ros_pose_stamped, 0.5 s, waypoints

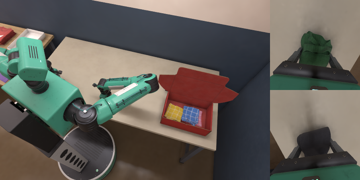R 367 -71 835, -1 0 -100, 97 26 -1, 90. L 270 405 836, -1 -1 -100, -96 -26 1, 89. Base. Camera -82 -613 2019, 46 28 -84, 53 -85 1
right_pose: {position: {x: 0.3674, y: -0.0706, z: 0.8353}, orientation: {x: -0.610, y: -0.793, z: 0.002, w: 0.004}}
right_gripper: {position: 0.0902}
left_pose: {position: {x: 0.2698, y: 0.4050, z: 0.8357}, orientation: {x: 0.795, y: -0.607, z: -0.001, w: 0.006}}
left_gripper: {position: 0.0892}
base: {forward: 0.0000, left: 0.0000, turn_left: 0.000}

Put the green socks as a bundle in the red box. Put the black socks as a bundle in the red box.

right_pose: {position: {x: 0.3677, y: -0.0706, z: 0.8359}, orientation: {x: -0.609, y: -0.793, z: 0.003, w: 0.004}}
right_gripper: {position: 0.0843}
left_pose: {position: {x: 0.2703, y: 0.4049, z: 0.8358}, orientation: {x: 0.795, y: -0.607, z: -0.001, w: 0.007}}
left_gripper: {position: 0.0832}
base: {forward: 0.0000, left: -0.0001, turn_left: 0.000}
